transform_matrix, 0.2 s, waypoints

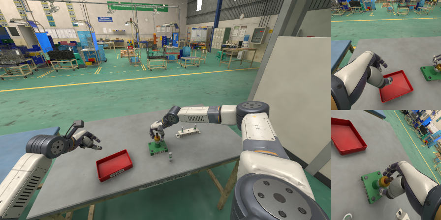R 577 -414 95, -1 0 -100, 96 27 -1, 41, tips 15 19 124, 24 75 125, 7 75 125, -10 40 66, -21 39 59. L 655 -119 188, -10 -56 -82, -98 19 0, 21, tips 15 -22 124, 15 -72 126, 6 -43 74, -10 -40 67, -21 -39 60. Base. Camera 116 -61 643, 63 -58 -52, -67 -74 0
right matrix: -0.265 0.964 -0.007 0.577 0.964 0.265 -0.002 -0.414 0.000 -0.007 -1.000 0.095; gripper: 0.041; thumb: 0.015 0.019 0.124; index: 0.024 0.075 0.125; middle: 0.007 0.075 0.125; ring: -0.010 0.040 0.066; little: -0.021 0.039 0.059
left matrix: -0.154 -0.983 -0.103 0.655 -0.806 0.185 -0.563 -0.119 0.572 -0.004 -0.820 0.188; gripper: 0.021; thumb: 0.015 -0.022 0.124; index: 0.015 -0.072 0.126; middle: 0.006 -0.043 0.074; ring: -0.010 -0.040 0.067; little: -0.021 -0.039 0.060
base: 0.000 0.000 0.000

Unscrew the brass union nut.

right matrix: 0.028 1.000 -0.007 0.578 1.000 -0.028 0.001 -0.413 0.000 -0.007 -1.000 0.096; index: 0.024 0.076 0.125; little: -0.021 0.039 0.060
left matrix: -0.154 -0.983 -0.102 0.656 -0.806 0.185 -0.562 -0.119 0.571 -0.004 -0.821 0.188; thumb: 0.015 -0.021 0.124; middle: 0.006 -0.043 0.075
